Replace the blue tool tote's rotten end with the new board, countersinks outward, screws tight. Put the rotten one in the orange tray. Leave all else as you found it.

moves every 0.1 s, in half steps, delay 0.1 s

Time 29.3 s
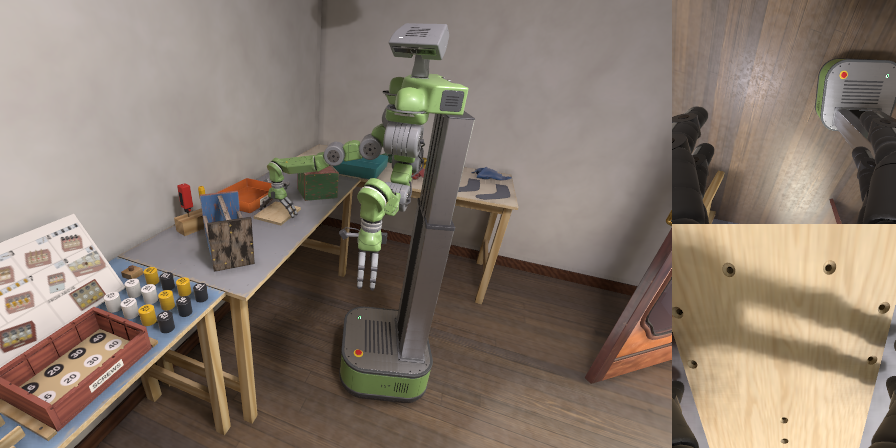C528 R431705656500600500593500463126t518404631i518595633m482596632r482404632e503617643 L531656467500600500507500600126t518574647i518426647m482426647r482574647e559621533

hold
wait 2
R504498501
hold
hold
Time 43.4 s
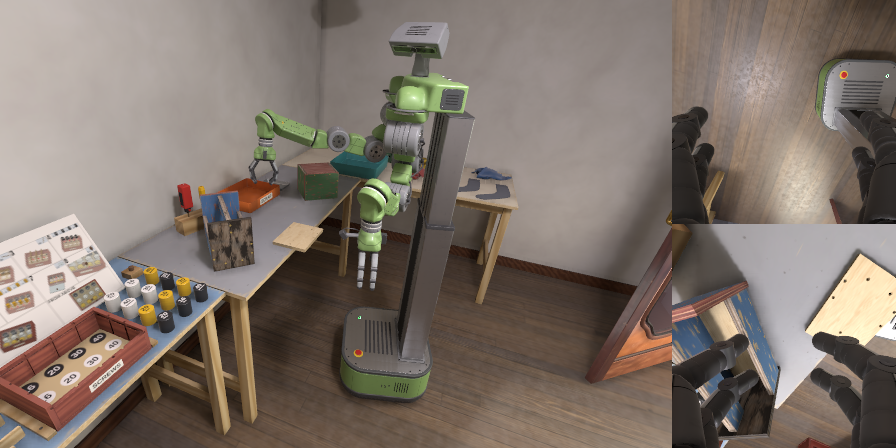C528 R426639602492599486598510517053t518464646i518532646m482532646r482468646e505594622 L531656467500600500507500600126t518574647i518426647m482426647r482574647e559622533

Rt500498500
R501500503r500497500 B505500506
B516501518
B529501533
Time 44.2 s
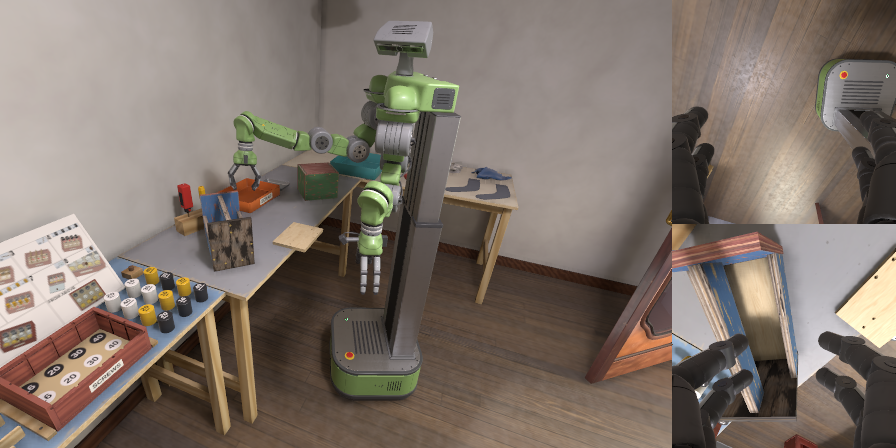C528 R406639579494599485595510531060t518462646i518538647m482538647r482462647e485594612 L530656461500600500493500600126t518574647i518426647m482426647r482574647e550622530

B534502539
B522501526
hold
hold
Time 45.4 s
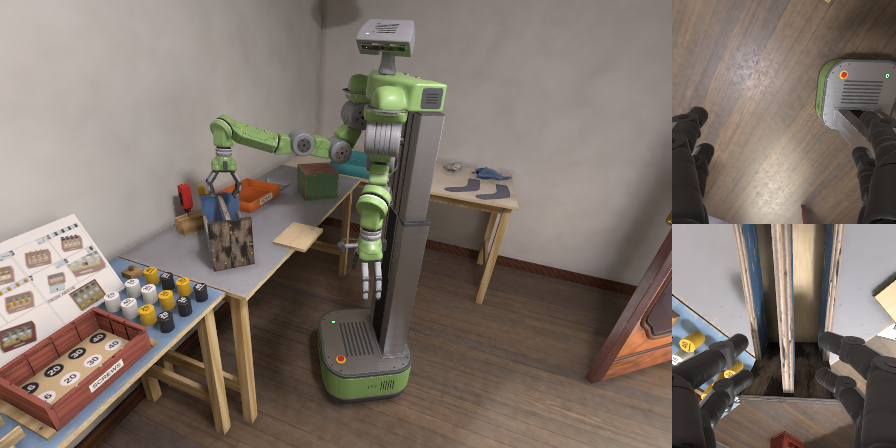C528 R395639561496599485591510540060t518462646i518538647m482538647r482462647e467594601 L530657455500600500483500599126t518574647i518426647m482426647r482574647e541622526

hold
hold
R489514519500496487500
R483524536500494477500e450480510
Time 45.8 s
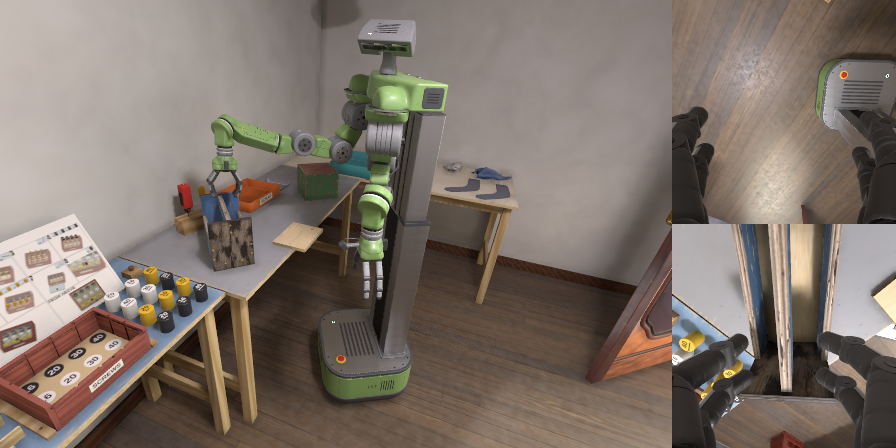C528 R395639562496599485591510540060t518462646i518538647m482538647r482462647e467594601 L530656456500600500483500599126t518574647i518426647m482426647r482574647e541622526

R487518530498496480500e459486509
R497506514e484498503
hold
hold
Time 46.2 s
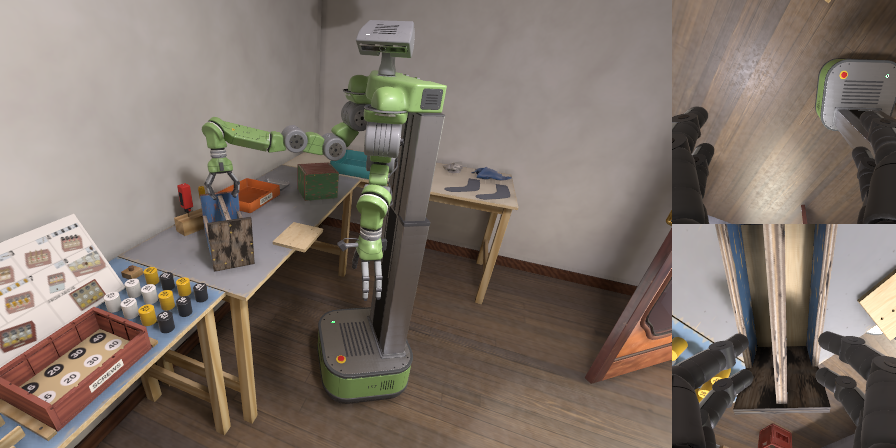C528 R393643566508598485590499543060t518462646i518538647m482538647r482462647e460591602 L530656456500600500483500599126t518574647i518426647m482426647r482574647e541622526

hold
hold
hold
hold
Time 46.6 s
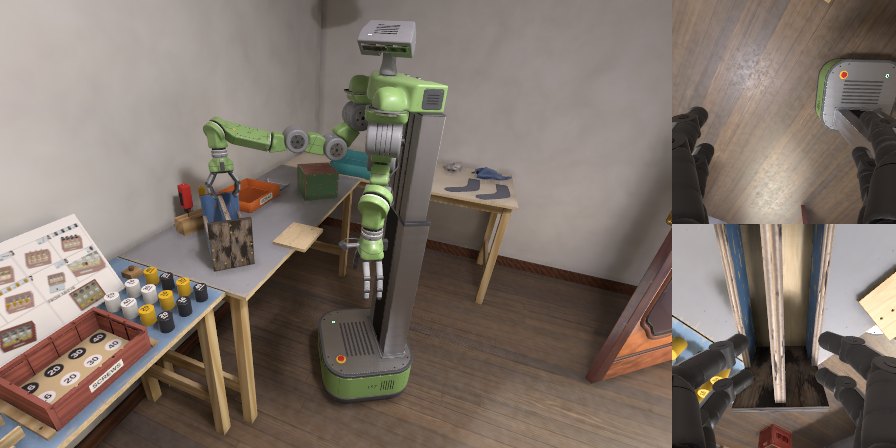C528 R393642566508599485590500543060t518462646i518538647m482538647r482462647e461592602 L530656456500600500483500599126t518574647i518426647m482426647r482574647e541622526

hold
hold
hold
hold
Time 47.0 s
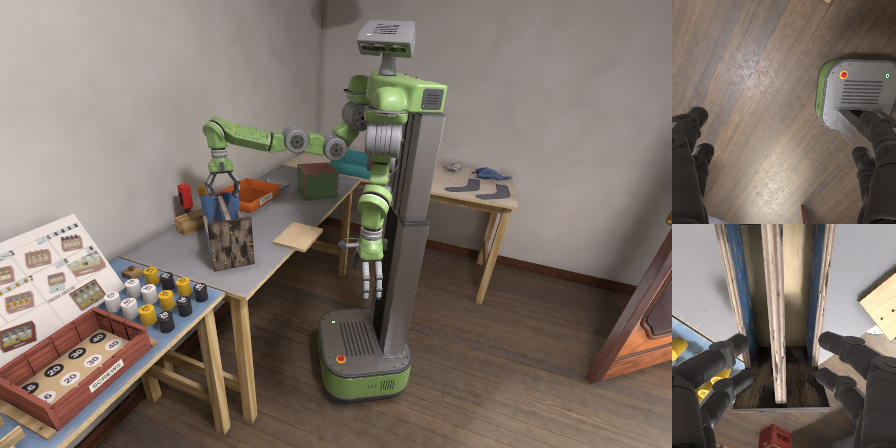C528 R393643566508599485590500543060t518462646i518538647m482538647r482462647e461592602 L530656456500600500483500599126t518574647i518426647m482426647r482574647e541622526

hold
hold
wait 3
R499512502t500504500i500496500m500496500r500504500
R495528502t500505500i500495500m500495500r500505500
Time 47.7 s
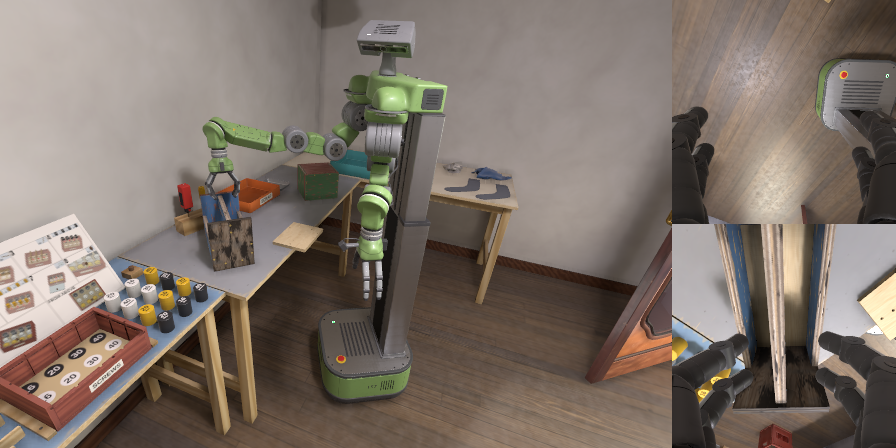C528 R393643566507599485590500543060t518462646i518538647m482538647r482462647e461592602 L530656456500600500483500599126t518574647i518426647m482426647r482574647e541622526

R496548501t500505500i500495500m500495500r500505500
R499558497t500505500i500495500m500495500r500505500
R505562493t500505500i500495500m500495500r500505500
R505554493t500505500i500495500m500495500r500505500
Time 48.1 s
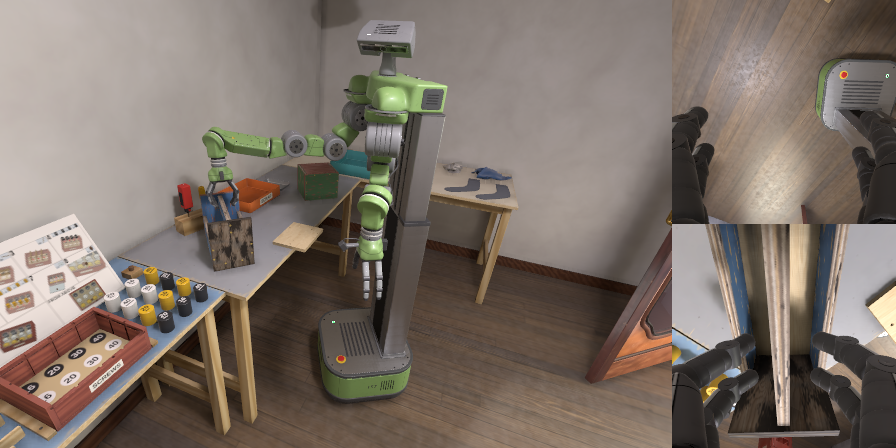C528 R392653566508599485590499543048t518469646i518532647m482532647r482468647e460596602 L530656456500600500483500599126t518574647i518426647m482426647r482574647e541622526

R506540496t500505500i500495500m500495500r500505500
R505524498t500505500i500495500m500494500r500505500
Rt500505500i500495500m500494500r500505500
Rt500505500i500495500m500494500r500505500
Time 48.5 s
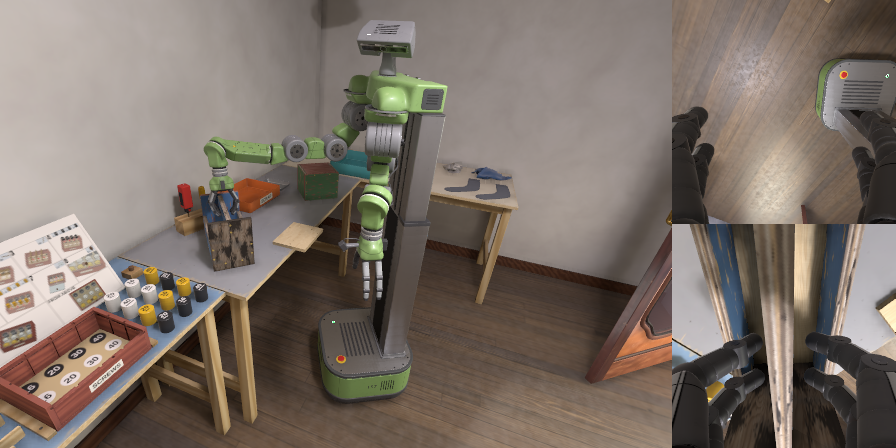C528 R393661564508599485590500543035t518475646i518526647m482525647r482474647e460601601 L530656456500600500483500599126t518574647i518426647m482426647r482574647e541622526

Rt500505500i500495500m500494500r500505500
Rt500505500i500495500m500494500r500505500
Rt500505500i500495500m500494500r500505500
Rt500505500i500495500m500494500r500505500
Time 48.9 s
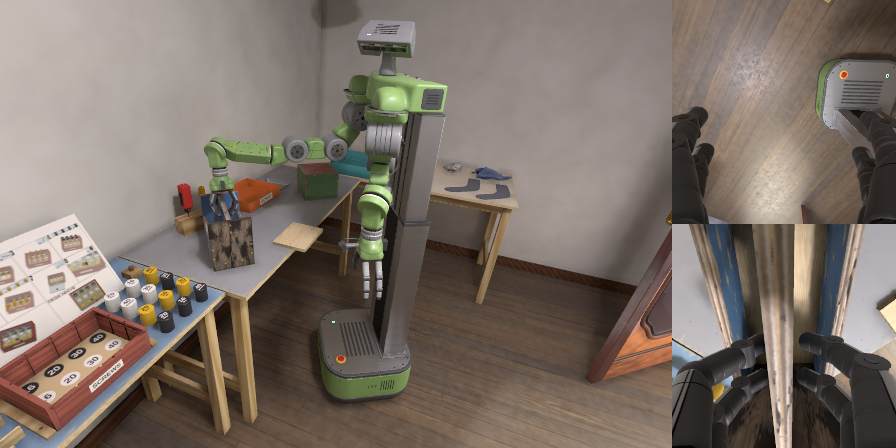C528 R393661564508599485590500543024t518481646i518521647m482519647r482479647e461602601 L530656456500600500483500599126t518574647i518426647m482426647r482574647e541622526

Rt500499500i500495500m500494500r500505500
Ri500495500m500494500r500501500
Ri500495500m500499500
Ri500495500
Ri500494500m500500499
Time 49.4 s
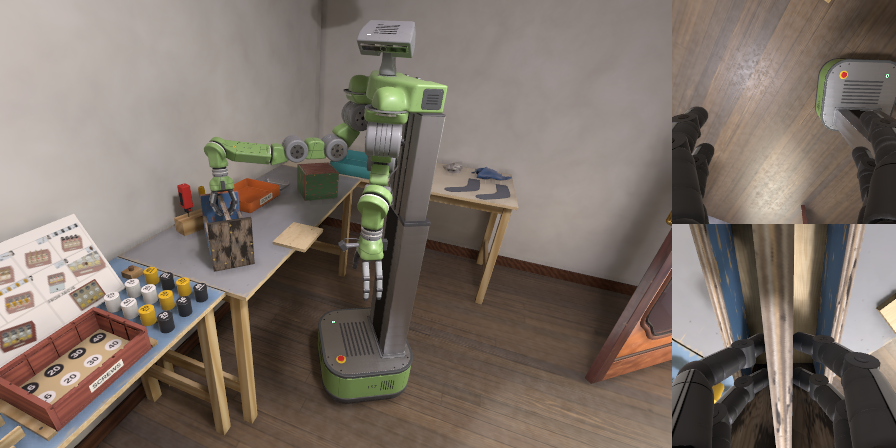C528 R393661564508599485590500543017t518480647i518513647m482513647r482481647e461602601 L530656456500600500483500599126t518574647i518426647m482426647r482574647e541622526

Rt500509497i500488495m500486494r500514495
Rt500524489i500468480m500465480r500535482
Rt500536478i500454461m500452462r500550463
Rt500538475i500451456m500450457r500552458
Rt500537476i500452458r500551459
hold
